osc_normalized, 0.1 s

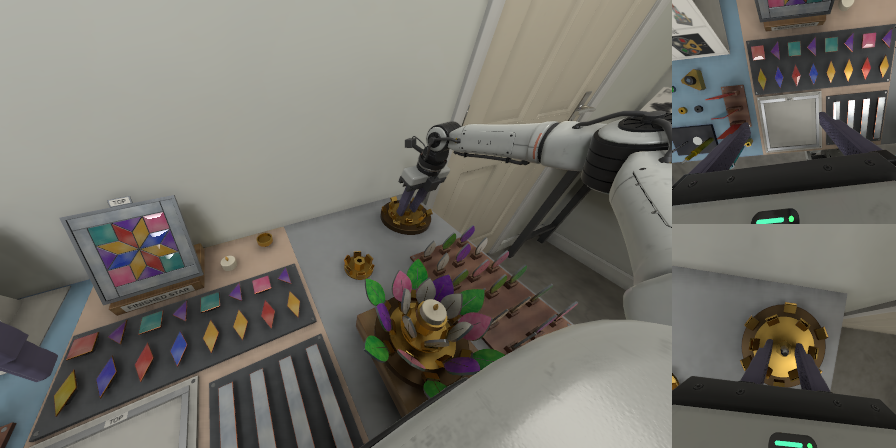R 564 -506 31, 21 -1 -98, -5 -100 0, 41. L 350 270 219, 0 0 -100, 0 -100 0, 128. Base. Camera 145 -37 477, 67 -33 -66, -44 -90 0

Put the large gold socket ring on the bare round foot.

[0.000, 0.000, 0.000, 0.000, 0.000, 0.000, 0.35, 0.000, 0.000, 0.000, 0.000, 0.000, 0.000, -1.00, 0.000, 0.000, 0.000]
